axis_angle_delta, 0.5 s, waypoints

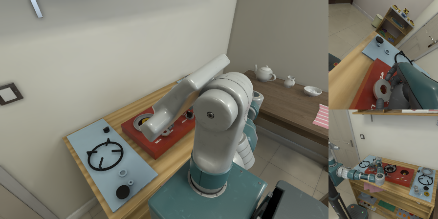R 410 -229 947, -1 2 -100, 8 100 2, 28, tips 16 18 107, 16 77 108, 6 45 63, -10 42 56, -22 42 51. Base. Camera -24 183 1558, 57 -55 -61, -71 -70 -4

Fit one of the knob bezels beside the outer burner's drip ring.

position: 0.1 0.1 -1.1; rotation: 0.27 -0.96 0.02 1.2; gripper: 1.3; thumb: 0.0 0.5 -0.1; index: 0.1 -0.6 -0.1; middle: 0.0 0.0 0.0; ring: 0.0 0.0 0.0; little: 0.0 0.0 0.1
base: 0.0 0.0 0.0
